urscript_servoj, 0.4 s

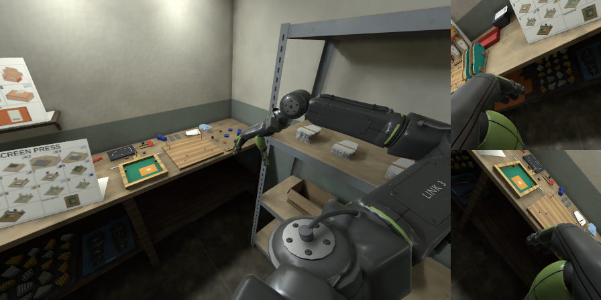R joints 67 127 -57 119 111 -59 -4, 274 -503 1104, 0 0 -100, 100 0 0, 96, tips 15 -12 123, 21 106 124, 4 106 125, -13 107 122, -28 104 102. L joints 75 42 -53 101 54 -95 46, 552 205 1077, 0 0 -100, -100 0 0, 96, tips 15 12 123, 21 -106 124, 4 -106 125, -13 -107 122, -28 -104 102. Torso joints 426. Base. Head -54 31. Camera 71 -73 1418, 50 -69 -52, -81 -58 0
servoj([1.1666, 2.2147, -0.9914, 2.0740, 1.9404, -1.0229, -0.0644]) # right
rq_move(0) # right
set_thumb([0.015, -0.012, 0.123]) # right
set_index([0.021, 0.106, 0.124]) # right
set_middle([0.004, 0.106, 0.125]) # right
set_ring([-0.013, 0.107, 0.122]) # right
set_little([-0.028, 0.104, 0.102]) # right
servoj([1.3142, 0.7291, -0.9193, 1.7713, 0.9476, -1.6495, 0.7985]) # left
rq_move(0) # left
set_thumb([0.015, 0.012, 0.123]) # left
set_index([0.021, -0.106, 0.124]) # left
set_middle([0.004, -0.106, 0.125]) # left
set_ring([-0.013, -0.107, 0.122]) # left
set_little([-0.028, -0.104, 0.102]) # left
set_torso([0.426])
set_base([0.000, 0.000, 0.0000])
set_head([-0.9486, 0.5494])

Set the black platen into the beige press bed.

servoj([1.1661, 2.2137, -0.9917, 2.0722, 1.9403, -1.0236, -0.0646]) # right
servoj([1.3151, 0.7275, -0.9200, 1.7701, 0.9477, -1.6500, 0.7979]) # left
set_base([0.077, -0.012, 0.0053])
